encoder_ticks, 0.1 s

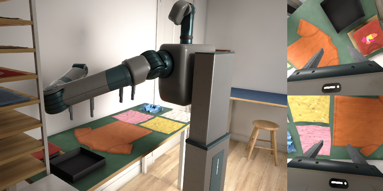R joints 77 24 -81 105 -105 95 -102, 579 -56 975, 7 1 -100, -2 100 0, 102. L joints 45 65 -43 126 78 -104 36, 458 379 978, 0 0 -100, 28 96 0, 102. Torso joints 776. Base. Camera -621 980 1396, 68 -69 -24, -71 -71 2
2924,2320,1123,3245,855,3130,889,102,2558,2788,1557,3486,2937,866,2461,102,776,0,0,2048

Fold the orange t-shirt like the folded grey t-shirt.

2908,2336,1109,3316,815,3124,936,96,2578,2755,1509,3530,2924,869,2419,96,776,0,0,2048
